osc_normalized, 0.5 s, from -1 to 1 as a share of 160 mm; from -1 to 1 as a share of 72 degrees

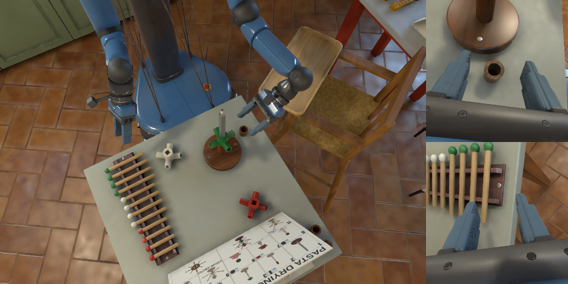R 454 -338 879, 47 -40 -79, -88 -23 -41, 48. L 610 47 862, -1 -79 -62, -100 0 1, 66. Base. Camera 980 -258 1859, -34 16 -93, 48 88 -3

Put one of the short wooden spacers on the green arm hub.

[0.000, 0.000, 0.000, 0.000, 0.000, 0.000, -0.02, 0.007, -0.072, -0.174, 0.000, 0.000, 0.000, -0.02, 0.000, 0.000, 0.000]
